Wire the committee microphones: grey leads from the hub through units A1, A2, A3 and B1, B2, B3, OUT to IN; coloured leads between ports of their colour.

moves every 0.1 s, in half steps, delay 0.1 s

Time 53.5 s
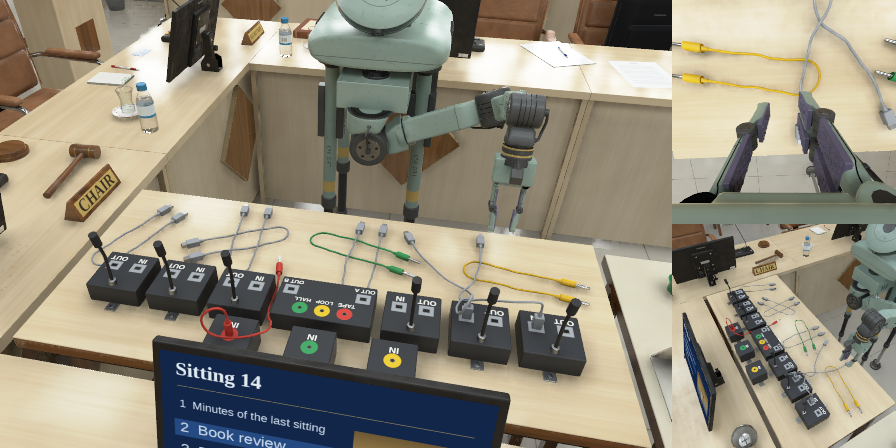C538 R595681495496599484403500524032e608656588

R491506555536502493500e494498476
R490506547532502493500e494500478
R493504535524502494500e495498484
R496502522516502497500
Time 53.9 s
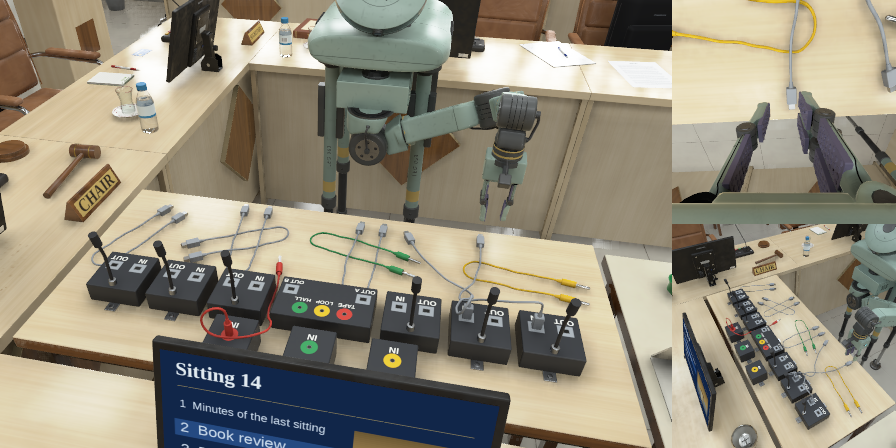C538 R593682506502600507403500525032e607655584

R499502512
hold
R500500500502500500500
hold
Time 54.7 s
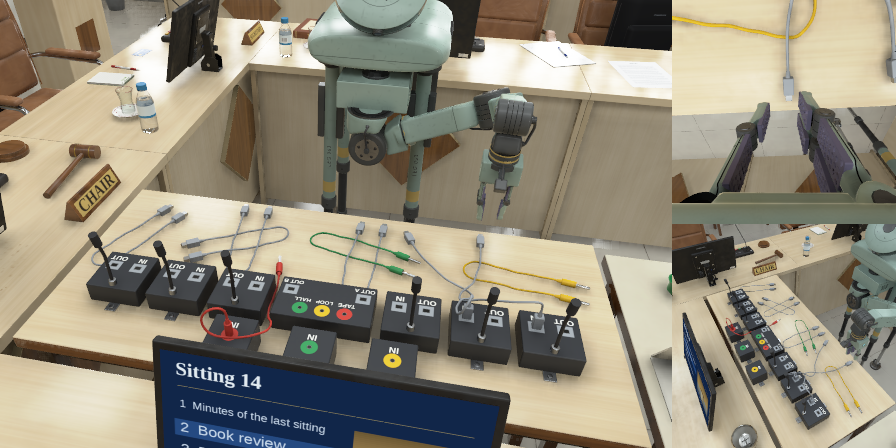C538 R592686506503599513403500523032e607656582

R489562487518492496500e493508466
R491566491518494496500e492502473
R496562496516498497500e492498481
R498548500512500497500e495498486
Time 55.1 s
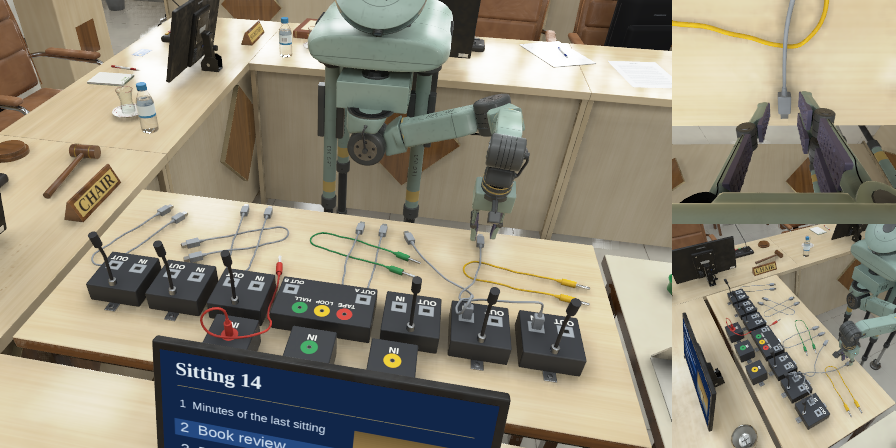C538 R590701504505596527402500520032e605657576

R498532500508500497468
R500518500
R500510500
hold
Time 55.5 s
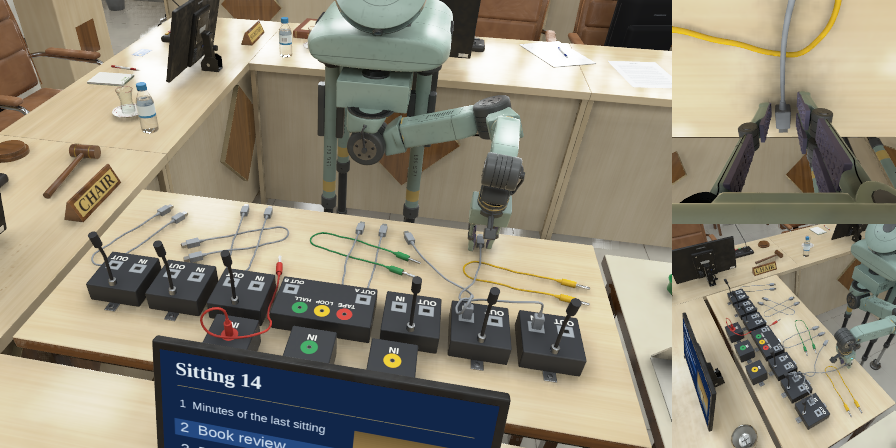C538 R590704504506596529402500520019e605657574

hold
hold
hold
hold
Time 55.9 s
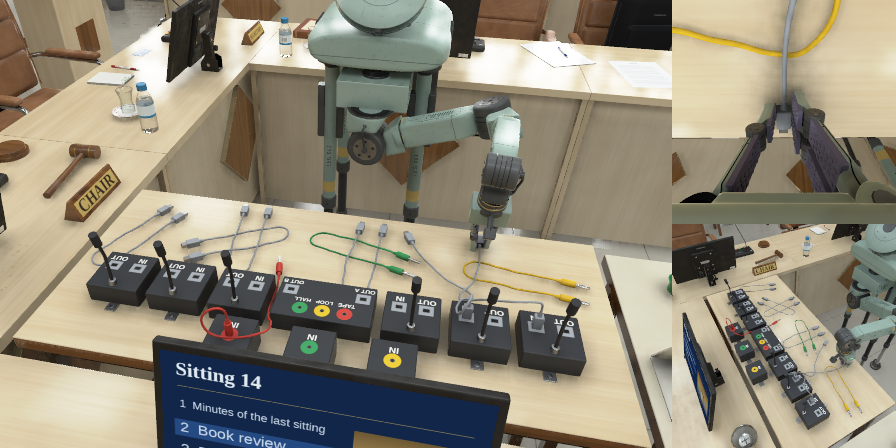C538 R590704504506596529402500520017e605657574

R502486500492500501500
R502466500484500503500
R500444498476500506500e509496533
R499434492472500506500e509496535
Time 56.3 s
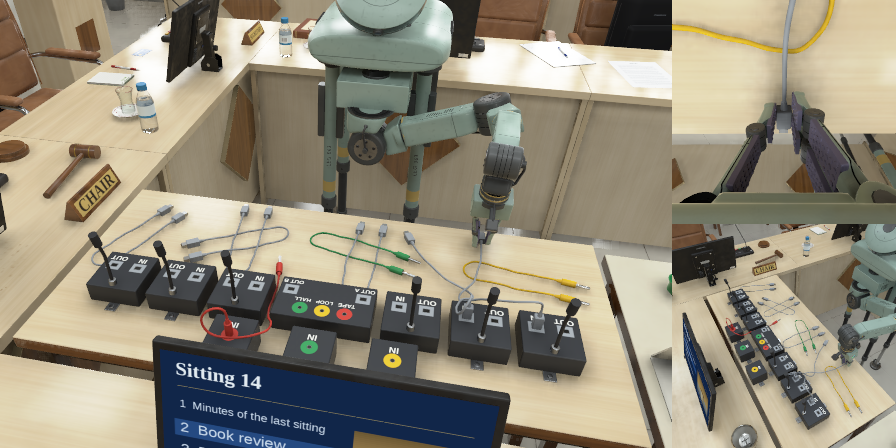C538 R590697504504598519402500520017e606656579

R498438480468500507500e507494532
R495448466464500507500
R494466454462500507500
R495476446462498507500
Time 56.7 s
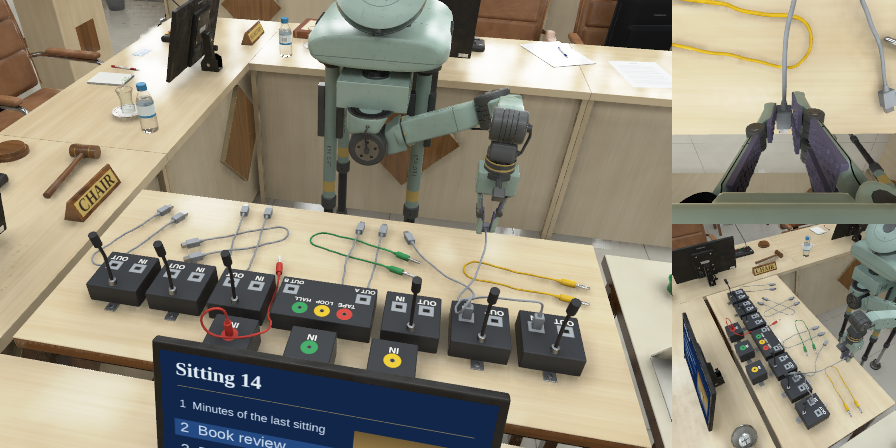C538 R589686497499600494402500520017e608656584

R495480440462498507500e514530505
R493482440462500507500e516540499
R491484439462500507500
R493486440462500507500
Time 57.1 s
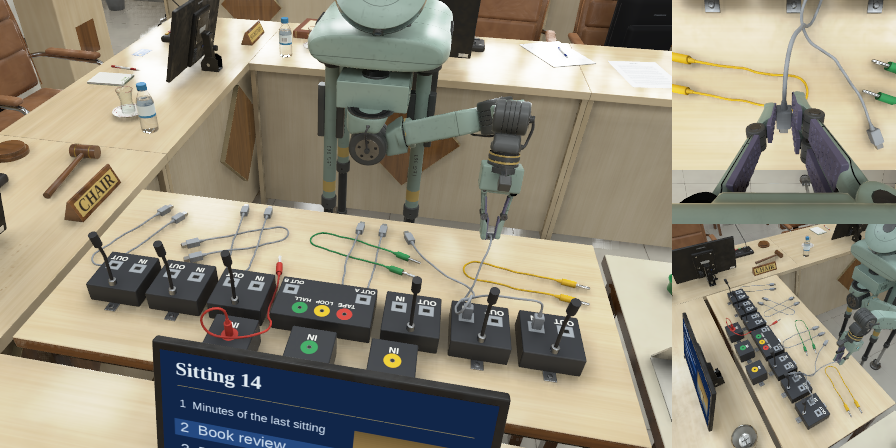C538 R588682485494594467402500519017e611663584

R493484440462500507500
R493486440462500507500
R493490440462500507500
R493492440462500507500
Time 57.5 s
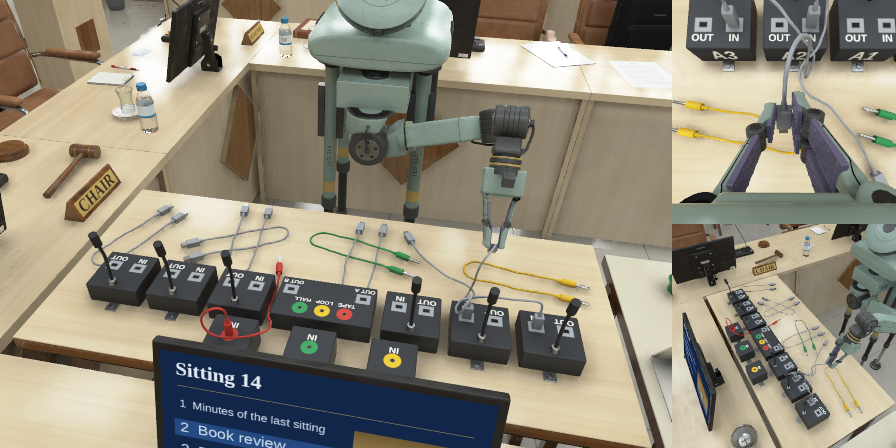C538 R586679470488579440402500519017e613670585

R493492440462500507500
R493494440462500507500
R493496438462500507500
R493498438462500507500
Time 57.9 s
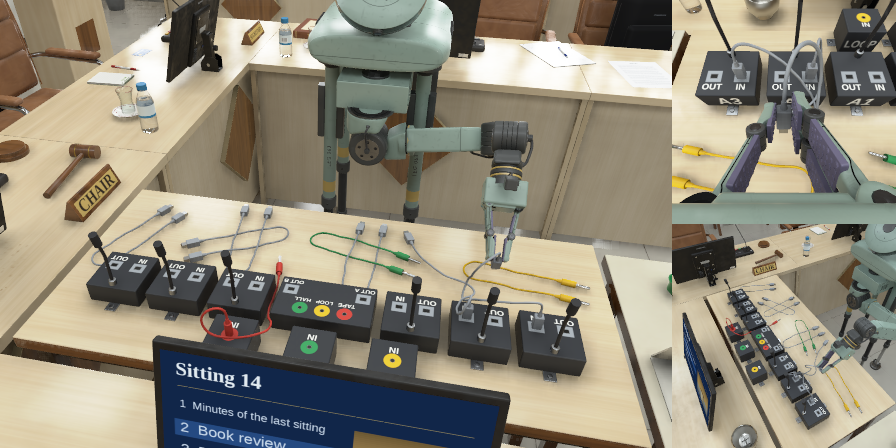C538 R585677457485559421402500519017e615681583

R493502440462500507500
R491506441464500507500
R491518443468500507500
R491528445470498505500
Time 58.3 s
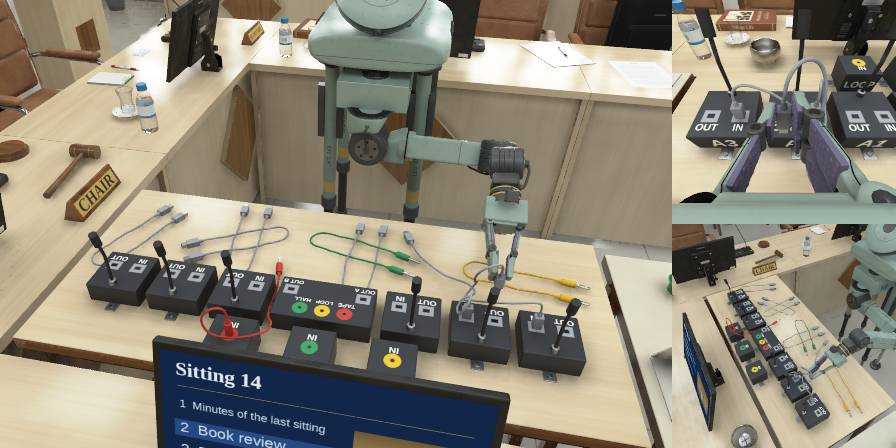C538 R583679445482540410402499519017e614694580

R494532454478498504500
R493530464486500503500
R496518480492500501500
R497508494
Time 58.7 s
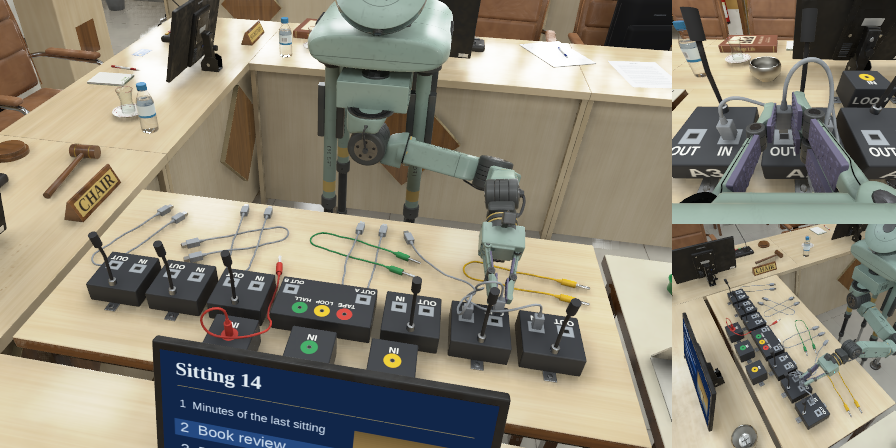C538 R582684438482528406402500519017e613703576

hold
hold
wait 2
R500504500502500502500
R500508500506500501500
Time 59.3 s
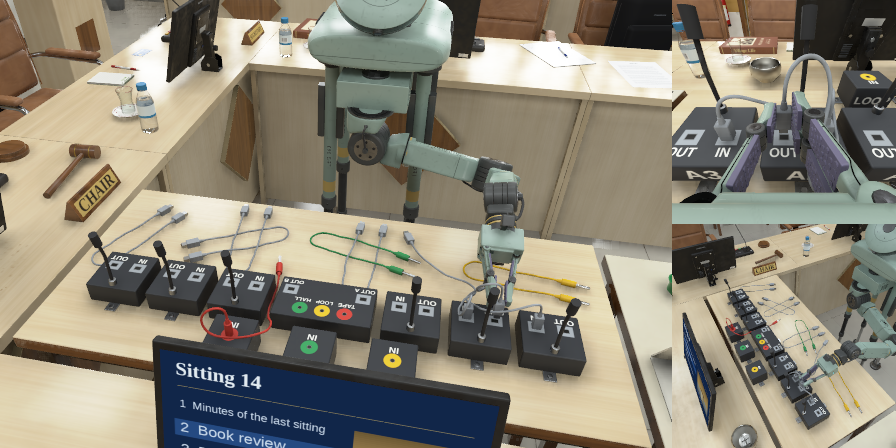C538 R582685438482528406402500519017e613703576

R500510500508502501500
R500512500
R500512498
R500512498
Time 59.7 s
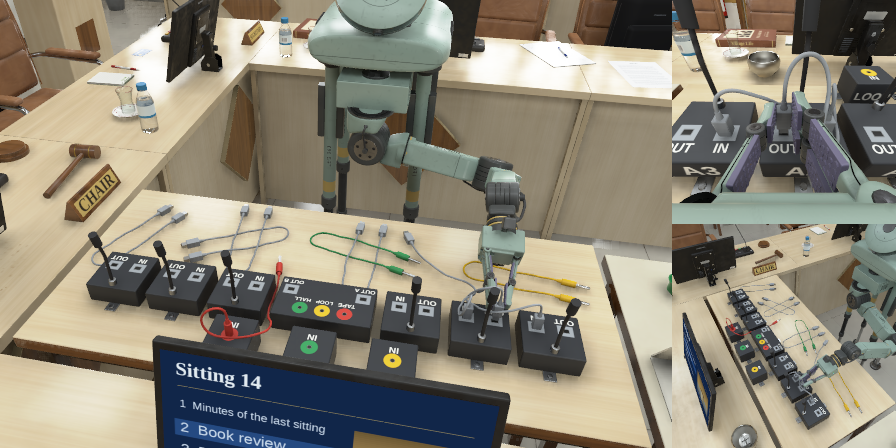C538 R582687438481532407402498519017e613702576

R500510500
R500514500
R500518500
R502520498504498500500
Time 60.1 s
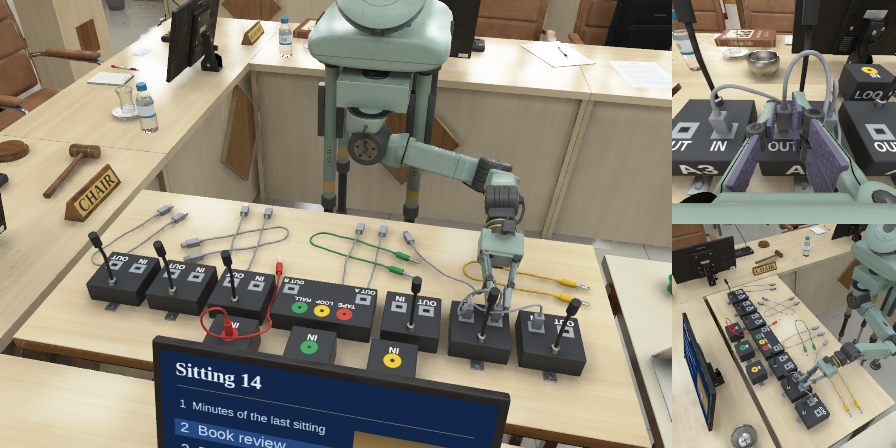C538 R582689438481531407402498520017e612704577

R502518498
R502522498506500499500
R500526496508500499500
R500528496
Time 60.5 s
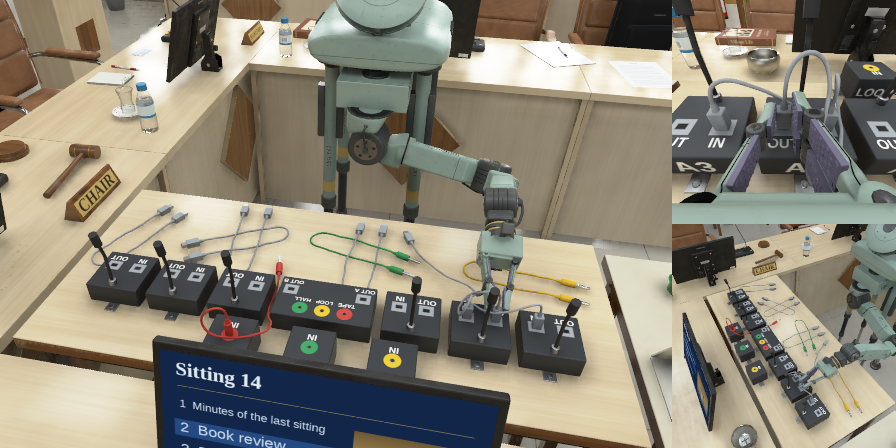C538 R582690438481531407402498519017e612705577

R500526496508498497500
R500530496
R500534496510500497500
R499540494512500499500
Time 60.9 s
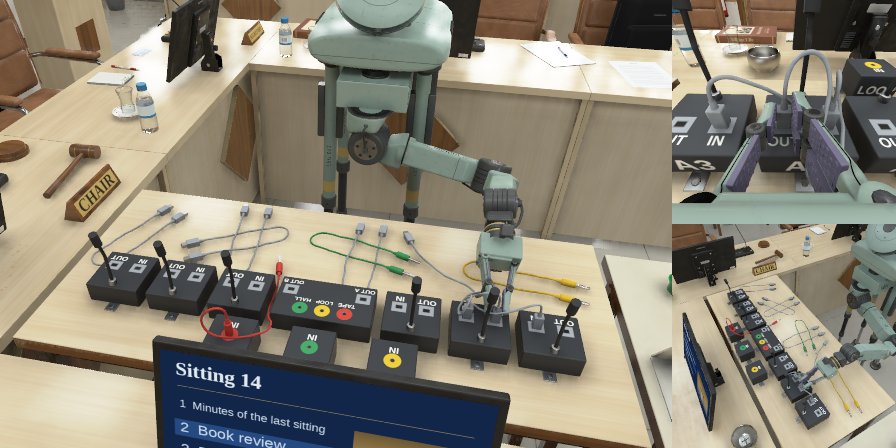C538 R582690438482531407402499519017e612705577

R499544494514500499500
R499548494
R500506496500500500500
hold
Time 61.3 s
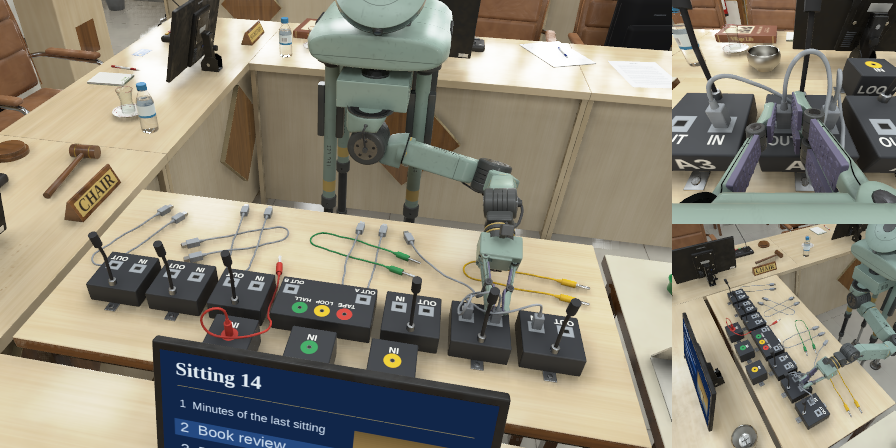C538 R582690438482531407402498519017e612705577

hold
hold
hold
hold
R500508496
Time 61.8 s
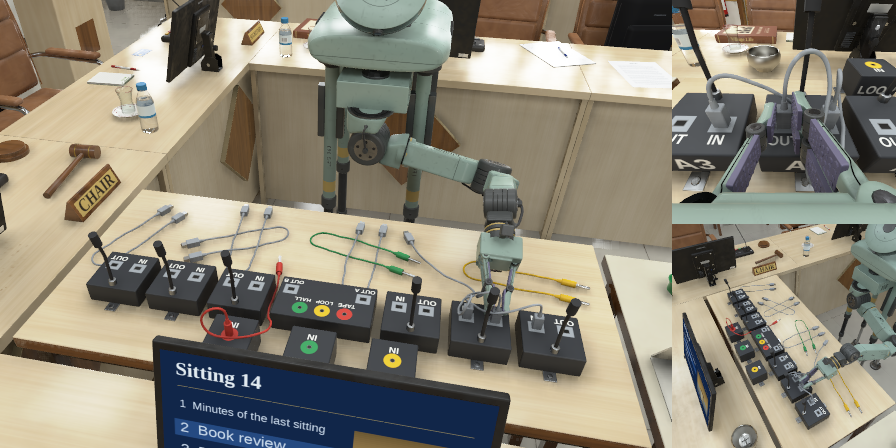C538 R582690438482532407402498519017e612705577

hold
hold
R500502496
R500498496502500500515
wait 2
R500500498498500500500
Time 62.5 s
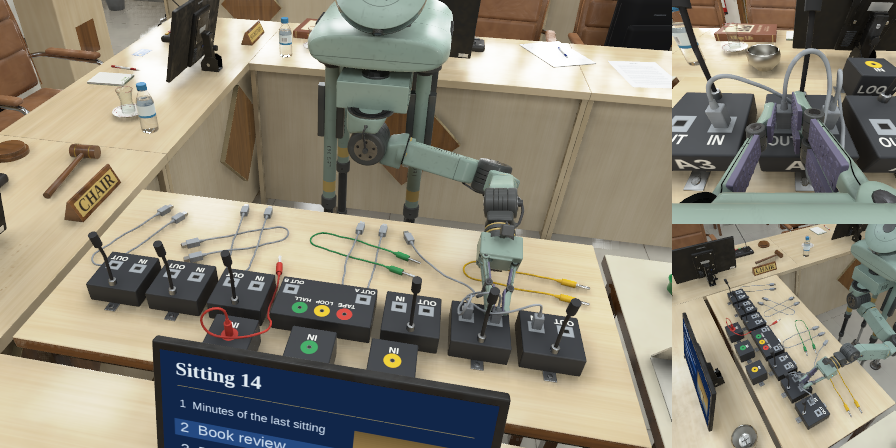C538 R582690438482533407402498519017e612704576

R500498500
R503490516500500500500
R507480538502500500500
R509472561508498497500
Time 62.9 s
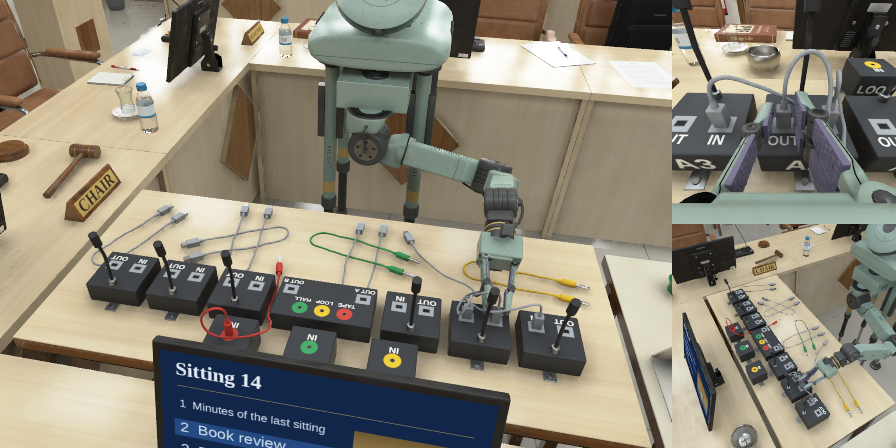C538 R582688442482533407402498519032e613703579

R505468576514498497500
R491474577524496496500
R476480570532494495500
R467486561538492495500
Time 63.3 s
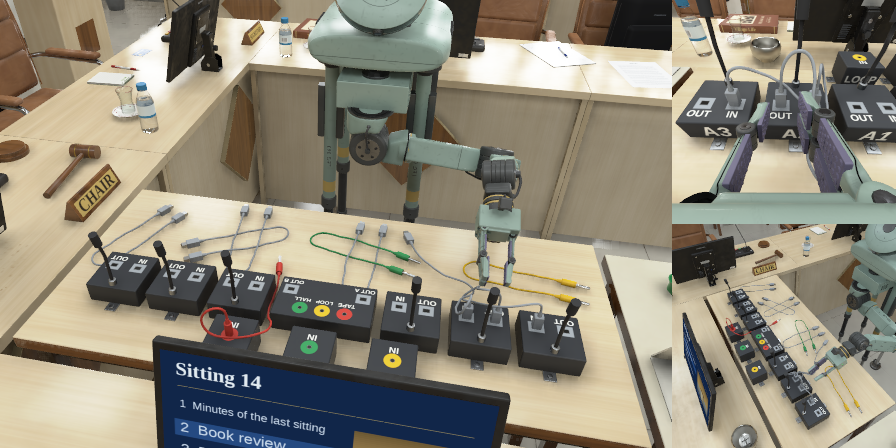C538 R582683456485545412401498516032e616693588

R465488559540490495500
R467488557538490495500
R467490557538492497500
R465490559540492497500
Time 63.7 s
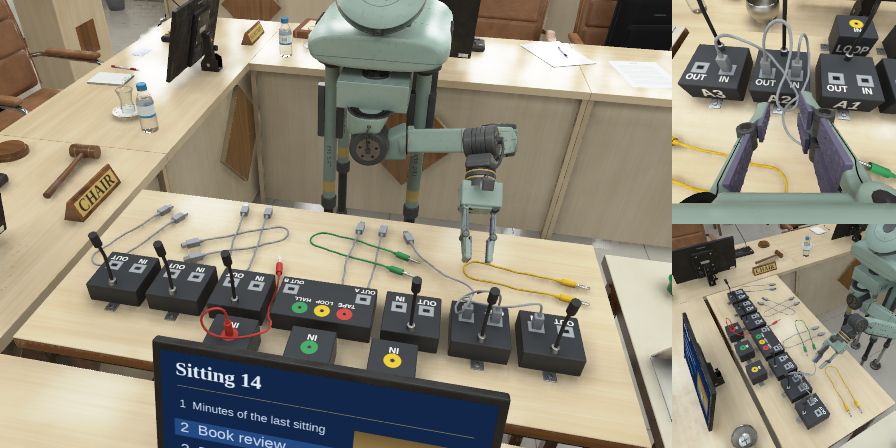C538 R575680468493567426400499508032e615675587

R465492559540490497500
R465496557540490499500
R465498557538490499500
R465500559538490499500
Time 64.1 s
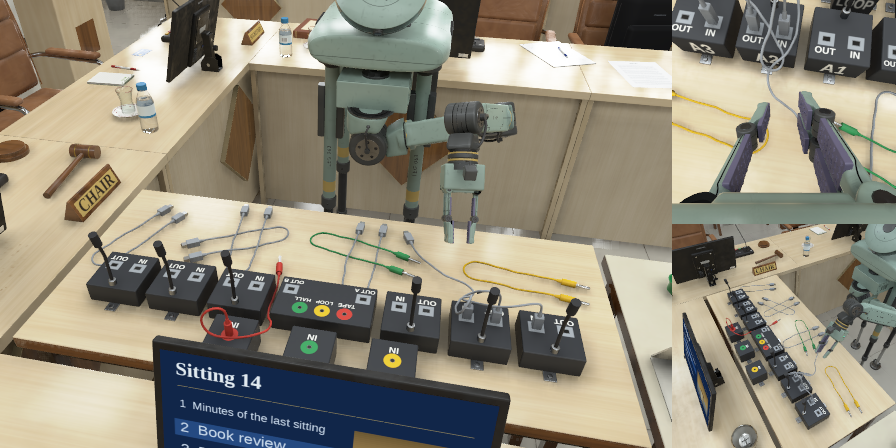C538 R566679482499587450400499500032e610661584

R463502561540490501500
R465504559538490503500e481480466
R465506559538492503500e485494461
R465510559538492503500e483488467
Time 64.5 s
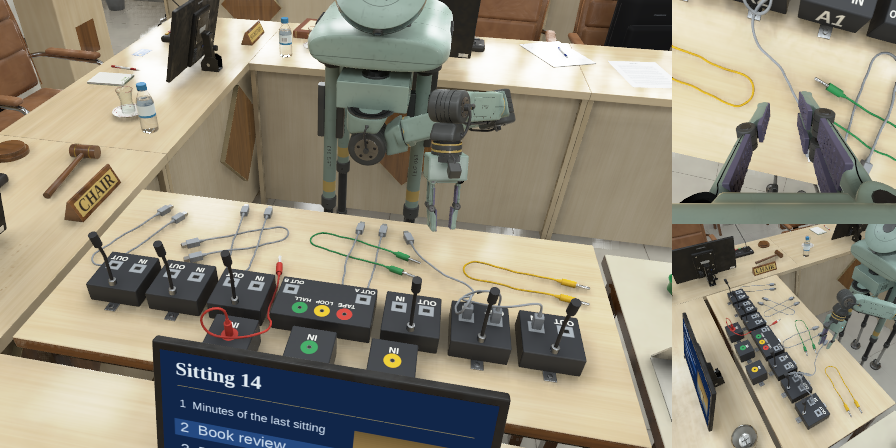C538 R560680494501596473400499494032e606655579

R465510559538490503500e485492469
R467508555536490503500e485496465
R470506549532492503500
R477506540526494504500
